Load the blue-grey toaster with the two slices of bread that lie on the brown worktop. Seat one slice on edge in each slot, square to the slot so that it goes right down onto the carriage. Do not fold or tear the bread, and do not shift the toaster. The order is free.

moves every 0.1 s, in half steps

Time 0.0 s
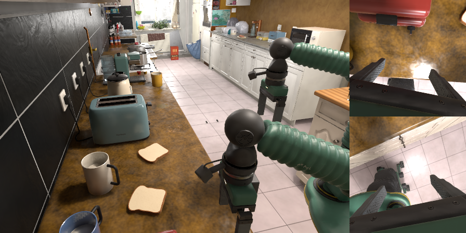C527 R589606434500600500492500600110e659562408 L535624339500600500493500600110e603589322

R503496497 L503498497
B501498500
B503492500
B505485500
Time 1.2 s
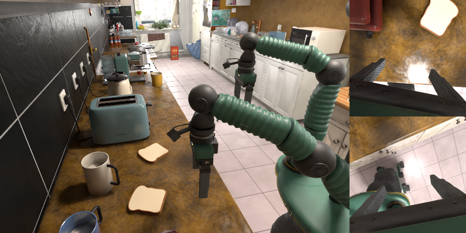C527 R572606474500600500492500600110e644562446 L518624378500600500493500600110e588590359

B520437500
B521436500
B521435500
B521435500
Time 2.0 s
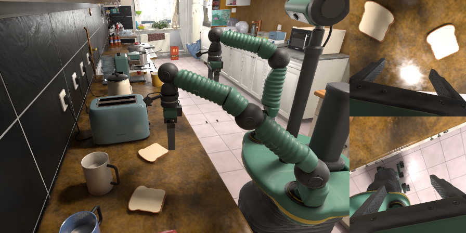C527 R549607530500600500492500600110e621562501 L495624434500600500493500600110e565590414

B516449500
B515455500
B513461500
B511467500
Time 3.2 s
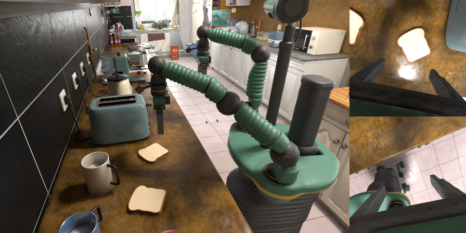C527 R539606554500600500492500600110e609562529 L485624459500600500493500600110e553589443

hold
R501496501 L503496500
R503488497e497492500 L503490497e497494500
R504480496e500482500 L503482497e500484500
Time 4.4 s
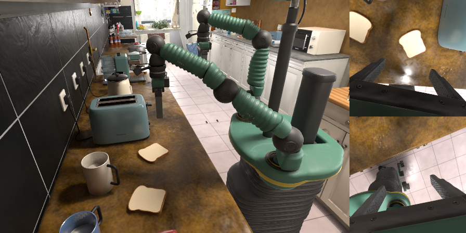C527 R539588555500600500492500600110e608546529 L484606459500600500493500600110e550577443

R503456497e497460500 L504458499e499462501
R503458497e500460500 L504458499e503456500
R503458497e499458501 L503458497e501456499
R503456497e497458500 L503456497e497460500
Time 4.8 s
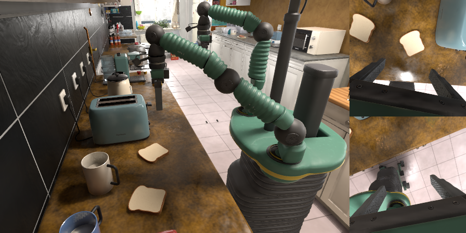C527 R539578555500600500492500600110e608536529 L485596459500600500493500600110e550568444

R503452497e497458500 L503454497e494466500
R504454499e497458500 L503456497e499460499
R504454499e497458500 L503456497e497462500
R503456497e497458500 L504456499e500458500
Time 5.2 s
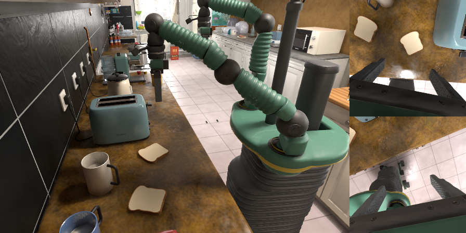C527 R539570555500600500492500600110e608527529 L484588459500600500492500600110e550559444

R503456497e497458500 L504454499e499460501
R503456497e497458500 L504456496e503454500
R501454499e497458500 L504456499e497462500
R503456497e497458500 L504456499e499458499
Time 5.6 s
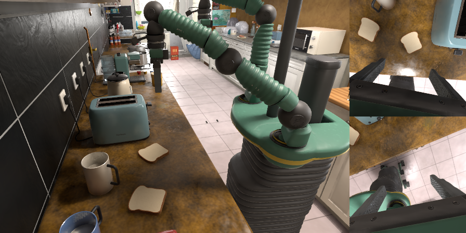C527 R539559555500600500492500600110e608518529 L485577460500600500493500600110e550550444

R503456497e497458500 L503456497e499458499
R503454497e497458500 L504454496e497462500
R504456499e497458500 L504458496e503454500
R504456499e499458501 L504458499e503454500
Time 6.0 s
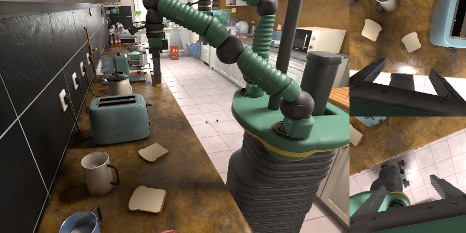C527 R539550555500600500492500600110e608509529 L484568459500600500493500600110e550540444

R503454497e497458500 L504454499e494464500
R503454497e497458500 L503456497e497462500
R503456497e497458500 L503456497e499460501
R503456497e497458500 L504456499e500458500
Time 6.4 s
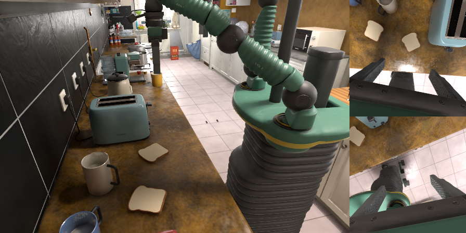C527 R539541555500600500492500600110e608499529 L484559459500600500493500600110e550531444

R504454499e497458500 L506456497e499462499
R504458499e497460500 L504458496e501458499
R503456497e497460500 L503458497e497462500
R503456497e497458500 L504458499e501456499
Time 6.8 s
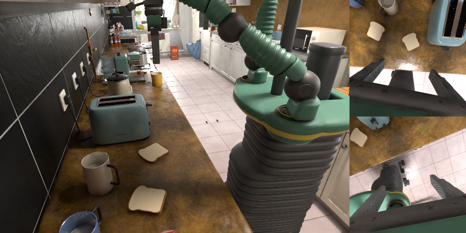C527 R539532555500600500492500600110e608490529 L484550460500600500493500600110e550522444

R503462497e500458500 L506462497e511442497
R503470497e503460500 L506470497e518436496
R506478497e500472500 L506478497e511458497
R506484497e499486501 L503484497e500484500
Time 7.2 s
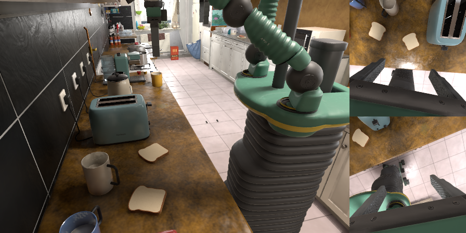C527 R539527555500600500492500600110e609483529 L485545459500600500493500600110e553510443

Re497496500 L503492497e497500500
hold
hold
hold
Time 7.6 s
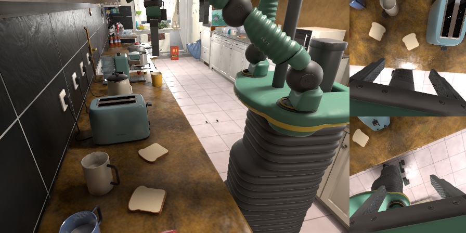C527 R539527555500600500492500600110e609482529 L484544459500600500493500600110e553510443

hold
R503508497497502503460 L508508497500498500500
R501522496493504504460 L511526494501494501500
R501544493487506504460 L514550494503490503500
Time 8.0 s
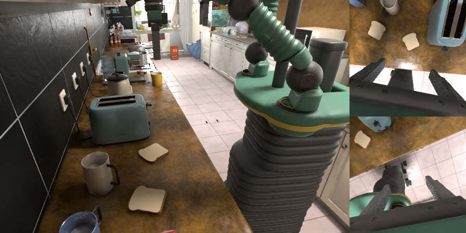C527 R538531555499600496494504600081e610482529 L485549459500600500489500599110e557505442

R501564490482508507460 L518570493503486503500
R499582487477512511460 L516588493504482501500
R496594487473514513500 L509600494504480501500
R496602487472516514500 L499604496504480501500
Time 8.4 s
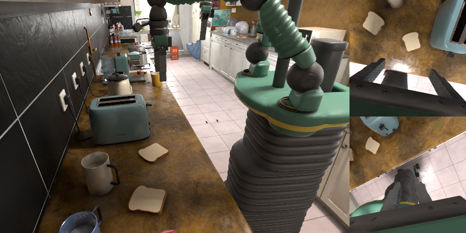C527 R538550552490597478502522598033e613482529 L487569458499600503476497597110e564498440

R494602489472516514500 L490604499504480501500
R494602489472516514500 L486604500503480503500
R496602490472516514500 L483604500504480504500
R496600490470516515500 L482602501504482504500
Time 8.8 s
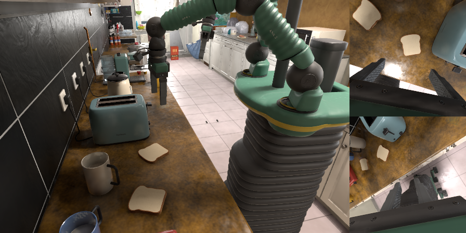C527 R536573550477588459510544589033e609482531 L484593459497600506462494592110e561502440

R494600489469516514500 L480602503504482504500
R494600489470516513500 L479602504503480503500
R494600489472516514500 L479604504504480501500
R497600489470516515500 L479604504506482503500
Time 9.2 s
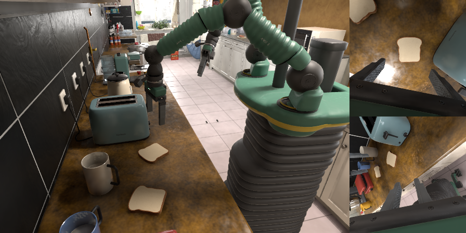C527 R534596548463574444515564575033e586485538 L479616460495600508449491585110e552511442

R499600487470518515500 L480602503504482504500
R501598484470518515500 L483602506504480504500
R504596482469516514500 L486600506503480503500
R506596477469516514500 L490592504503482503500
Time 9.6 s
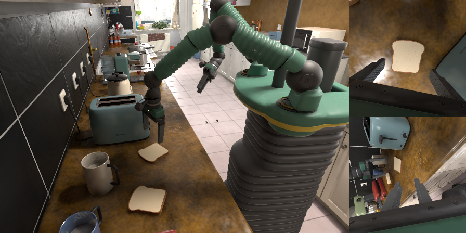C527 R534615545450557435515580559033e559504559 L475637461493599509438489578110e544524444

R507596473469516514500 L493580501504486504500
R509594469472516514500e470660600 L497558500503490503500
R511592466472516514500e487668583 L501534499501492501500
R514590463470516513500e507672569 L500514497
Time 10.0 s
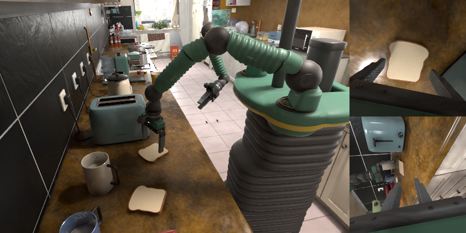C527 R535637539437536431512592537033e552539582 L473651462491599510432487572110e540532445

R514588463470516513500e527672555 L503502497501500501500
R513582465470516513500e541666536
R513574465470516513500e542652514
R509560469475516511500
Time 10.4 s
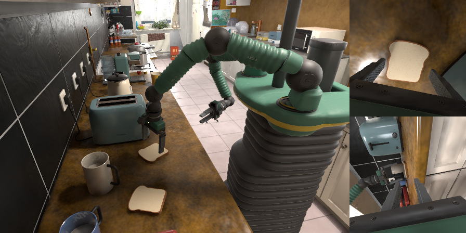C527 R538657531425510434504599511033e560575590 L474651462490599510432486572110e540533445

R506544475479514510500
R503526483486508506500
R501512490490504501500
hold
